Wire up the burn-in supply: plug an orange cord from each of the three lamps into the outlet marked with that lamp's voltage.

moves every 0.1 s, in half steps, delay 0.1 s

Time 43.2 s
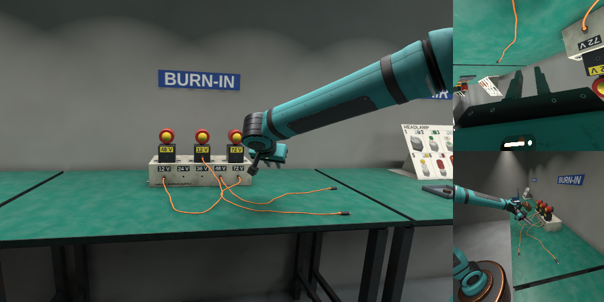C510 R553552453544557569416499554025

R649518455498540499500
R649518455499542497500
R649520455499542497500
R647522454501542498500
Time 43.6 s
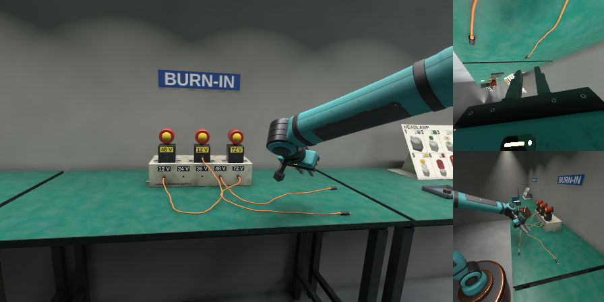C510 R577555446558558558430500571025

R646522456500542500500
R645524455500542500500
R643526458498544499500
R640530459499544497500
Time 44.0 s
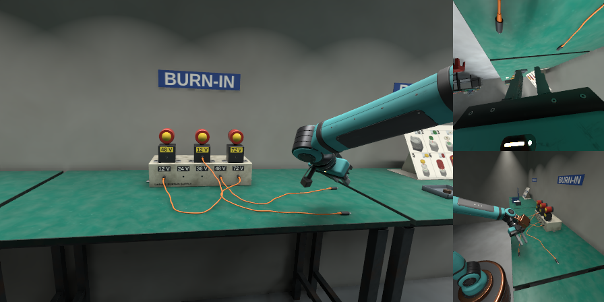C510 R607560437572558538453500588025

R631534463499544497500
R603536470499538497500
R575534479501530498500
R539522488
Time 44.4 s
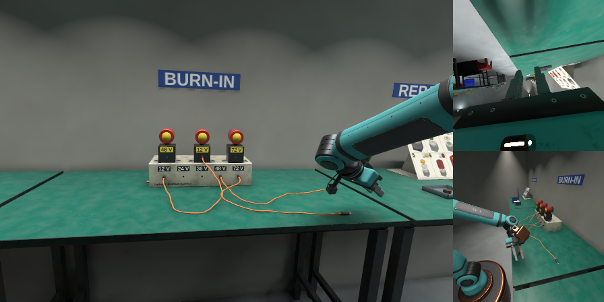C510 R625566432579558521474500596025

R517510494501508498500
hold
hold
R478488499500504500500
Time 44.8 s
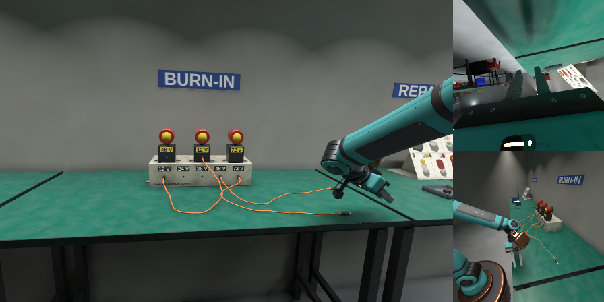C510 R629569431580557517479500598025

R453480498500508500500
R414474496500514500500
R387478494500516500500
R368486492497516501500
